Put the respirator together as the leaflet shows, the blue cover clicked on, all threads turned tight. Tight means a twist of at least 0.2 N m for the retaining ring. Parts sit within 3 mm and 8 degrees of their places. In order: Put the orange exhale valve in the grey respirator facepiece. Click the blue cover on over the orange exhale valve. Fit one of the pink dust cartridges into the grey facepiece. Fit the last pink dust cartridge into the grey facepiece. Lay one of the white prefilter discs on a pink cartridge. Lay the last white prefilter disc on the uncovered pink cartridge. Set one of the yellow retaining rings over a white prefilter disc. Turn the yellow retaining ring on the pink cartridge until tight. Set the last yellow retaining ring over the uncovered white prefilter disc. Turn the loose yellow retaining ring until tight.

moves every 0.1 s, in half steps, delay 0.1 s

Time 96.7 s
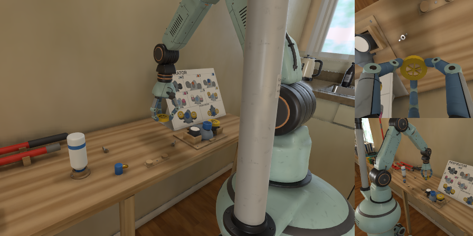C522 R492581448499600500401499513051t500466646i529517646m471517646e532457402

R606488506500488498500
R600488507500488498500
R592488507500490498500
R568492505500494498500
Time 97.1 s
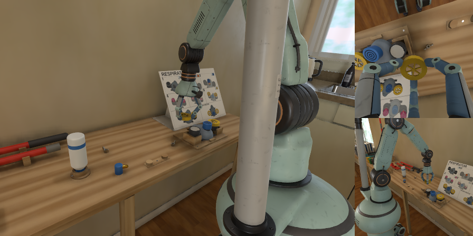C522 R515579449499600500400499503051t500466646i529517646m471517646e543452398

R542496503
R518498502
hold
R500500500
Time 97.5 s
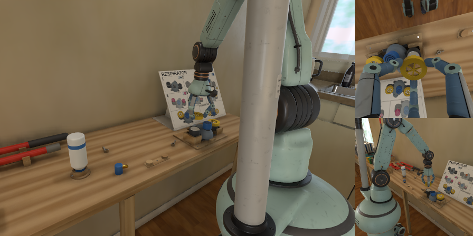C522 R525577450500600500400500500051t500466646i529517646m471517646e546450396

hold
hold
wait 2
R500522500
R500544500
